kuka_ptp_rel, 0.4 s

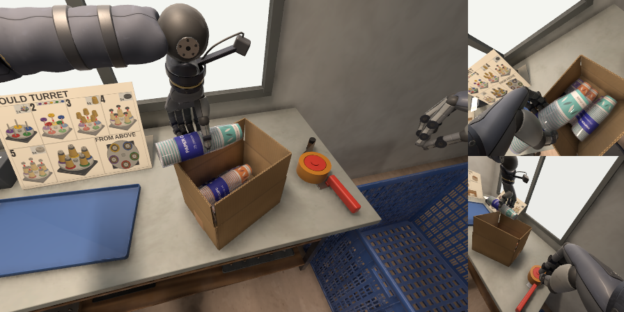R joints 32 52 14 105 94 -98 -11, 467 -344 1108, 5 33 -94, 74 62 26, 0, tips 15 41 124, 21 51 126, 4 49 125, -12 51 122, -28 53 109. L joints 114 31 -102 102 97 -90 99, 495 98 1066, -35 -19 -92, -79 -47 40, 47, tips 15 -15 124, 21 -77 126, 4 -77 125, -13 -77 121, -27 -74 109. Torso joints 679. Base. Head 4 46. Camera 131 5 1392, 70 4 -72, 6 -100 0

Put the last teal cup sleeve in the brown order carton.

R: PTP_REL {A1 0.30, A2 0.07, A3 -0.18, A4 0.19, A5 0.04, A6 -0.04, A7 0.33}
R: GRIP(0.2)
L: PTP_REL {A1 -4.82, A2 -11.09, A3 -2.82, A4 -6.68, A5 -1.76, A6 3.14, A7 14.90}
L: GRIP(31.9)
SET_torso({t1 -1.0})
